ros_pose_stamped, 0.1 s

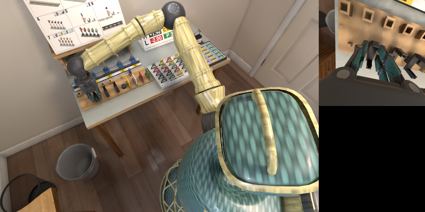R 724 -277 33, 0 0 -100, -72 -70 0, 30. Base. Camera 232 148 817, 14 -49 -86, -97 -26 -1
pose: {position: {x: 0.7243, y: -0.2772, z: 0.0331}, orientation: {x: 0.921, y: -0.390, z: 0.001, w: 0.001}}
gripper: {position: 0.0296}
base: {forward: 0.0000, left: 0.0000, turn_left: 0.000}

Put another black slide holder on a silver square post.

pose: {position: {x: 0.7243, y: -0.2766, z: 0.0328}, orientation: {x: 0.921, y: -0.390, z: 0.001, w: 0.001}}
gripper: {position: 0.0000}
